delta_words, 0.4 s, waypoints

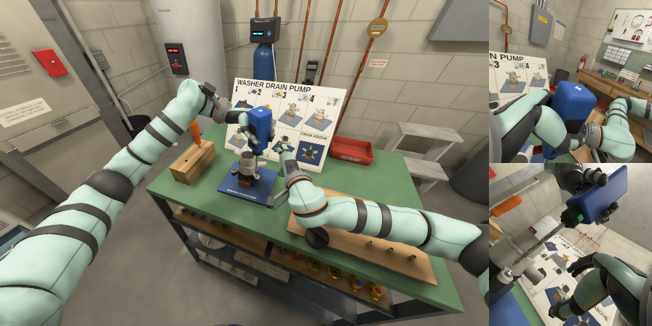R 99 365 397, -8 66 75, -5 -75 66, 60, tips 12 3 105, 20 75 106, 6 75 105. L 43 238 342, 50 47 -73, -81 -4 -58, 27, tips 11 -15 103, 20 -53 105, 4 -57 105. Base. Head 10 32. Camera 478, -2 68 73, 100 3 0

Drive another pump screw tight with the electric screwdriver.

R right 0 tipaway 0 close 1t500500500i500500500m500499500 L down 2 close 15t504476494i499510497m500515494 B500500500 E500499
